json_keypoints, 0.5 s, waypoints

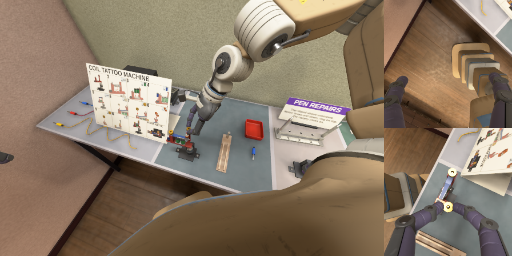R 333 -122 1001, 12 39 -91, 96 -29 0, 12, tips 0 -14 146, 0 14 146. L 283 298 1166, 0 0 -100, 0 -100 0, 126, tips 0 75 146, 0 -74 147. Base. Camera 88 -28 1357, 55 -23 -81, -38 -92 0
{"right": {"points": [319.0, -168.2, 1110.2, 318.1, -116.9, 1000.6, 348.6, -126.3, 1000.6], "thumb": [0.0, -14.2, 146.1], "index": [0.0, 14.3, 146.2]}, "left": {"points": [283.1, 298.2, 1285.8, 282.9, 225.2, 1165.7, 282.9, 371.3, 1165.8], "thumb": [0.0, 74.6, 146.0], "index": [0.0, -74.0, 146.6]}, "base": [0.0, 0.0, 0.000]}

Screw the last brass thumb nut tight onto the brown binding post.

{"right": {"points": [318.7, -168.9, 1108.8, 311.9, -115.7, 999.2, 354.3, -128.8, 999.2], "thumb": [0.0, -21.5, 146.3], "index": [0.0, 21.3, 146.5]}, "left": {"points": [283.3, 298.2, 1285.7, 283.0, 225.2, 1165.7, 283.0, 371.3, 1165.7]}, "base": [-0.1, -0.2, 0.000]}
